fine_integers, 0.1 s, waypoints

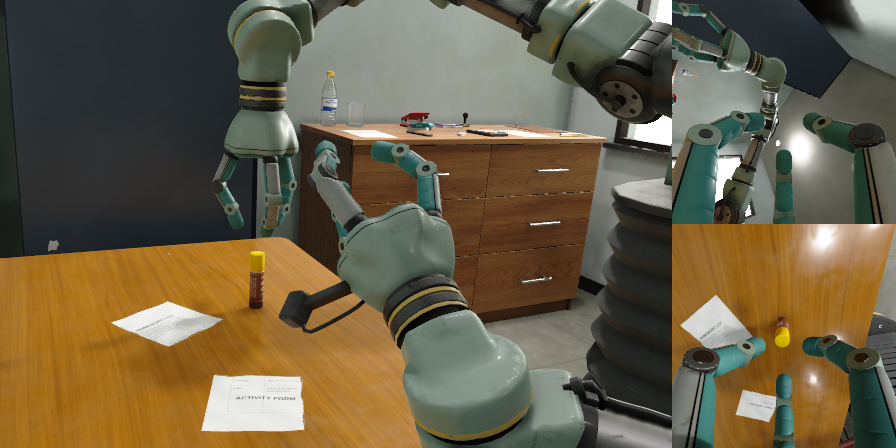R 443 -487 124, 0 0 -100, -77 64 0, 43, tips 0 -30 147, 26 15 146, -26 15 146. L 491 -213 245, -15 -85 50, 90 10 43, 44, tips 0 30 147, 26 -15 146, -25 -15 146. Camera 810 234 341, -54 -80 -26, -83 55 6
44311,-48690,12416,13257,-28462,37,4334,0,-2977,14677,2557,1495,14645,-2557,1496,14645,49130,-21335,24539,10062,4713,-11018,4381,0,3030,14694,2607,-1503,14643,-2539,-1468,14648

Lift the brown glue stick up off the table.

44334,-48669,11977,13255,-28456,31,4374,0,-2971,14688,2476,1450,14600,-2475,1451,14600,49144,-21356,24536,10135,4691,-11008,4363,0,3022,14719,2600,-1456,14656,-2575,-1479,14657
